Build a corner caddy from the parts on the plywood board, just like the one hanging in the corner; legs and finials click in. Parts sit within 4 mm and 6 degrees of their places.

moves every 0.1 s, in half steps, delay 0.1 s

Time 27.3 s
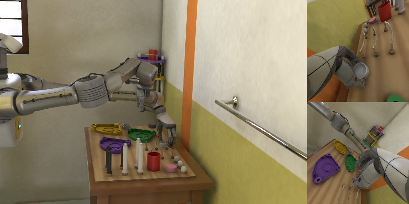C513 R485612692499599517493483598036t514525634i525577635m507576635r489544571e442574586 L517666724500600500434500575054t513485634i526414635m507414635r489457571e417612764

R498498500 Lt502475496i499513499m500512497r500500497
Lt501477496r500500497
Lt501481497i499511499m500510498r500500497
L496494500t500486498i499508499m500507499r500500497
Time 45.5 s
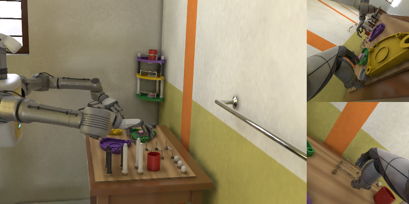C513 R489652687549587510585450517051t513517634i526584636m507585635r489544572e445604590 L451657799557580481463545581064t512489634i526409636m507410636r489457572e331611823

R514522501t501507500i500492500m500493500e501510506
R516526502t502510500i500490500m500490500e501512508
R512520501t502510500i500490500m500489500e501510508
R508516501t502510500m500493500
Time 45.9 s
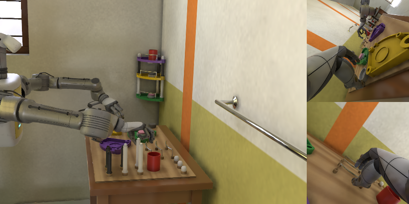C513 R492656688549587510585450517034t514526634i526575636m507576635r489544572e445606591 L451657799557580481463545581064t512489634i526409636m507410636r489457572e331611823

R504508500t500503500i500494500m500495500
Rt500503500m500496500
R500500498t500503499i500497499m500498499r500500499
Rt501512497i499493498m500494498r500500497
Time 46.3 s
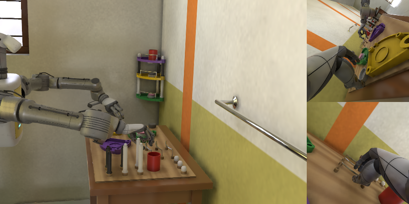C513 R493658688549587510585450517020t515532634i526568636m507569635r489544572e446607591 L451657799557580481463545581064t512489634i526409636m507410636r489457572e331611823

Rt500501500i500501500m500499500r500499500
Rt500502500i500499500m500499500r500499500
Rt499495502i500503501m500502501r500500501
hold
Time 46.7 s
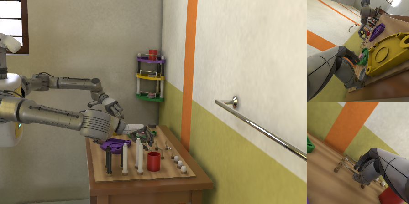C513 R493658688549587510585450517013t516537633i525566635m507566635r489543571e446607591 L451657799557580481463545581064t512489634i526409636m507410636r489457572e331611823

hold
R498498496t500502500i500498500m500499500
R497498494t501506500i500495500m500496500
Rt501506500i500495500m500496500
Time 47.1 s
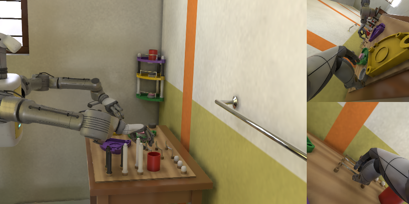C513 R493658688549587510585450517015t516535635i525566636m507567635r489543571e445607591 L451657799557580481463545581064t512489634i526409636m507410636r489457572e331611823

Rt501505500i500495500m500495500
Rt501505500i500495500m500495500
Rt501505500i500494500m500495500
Rt500500499i500499500m500495500
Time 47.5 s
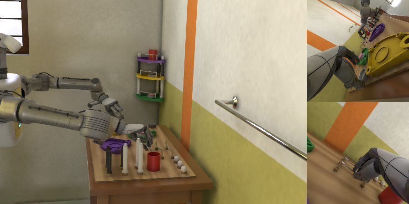C513 R493658687549587510585450517004t517541635i526560636m507561635r489543571e445607591 L451657799557580481463545581064t512489634i526409636m507410636r489457572e331611823

Rt501506498i499497499m500498499
R500498498t501513495i499495497m500497497r500500497
R500496498t502517494i499493497m499496497
R498492498t502516495m499495497r500500497
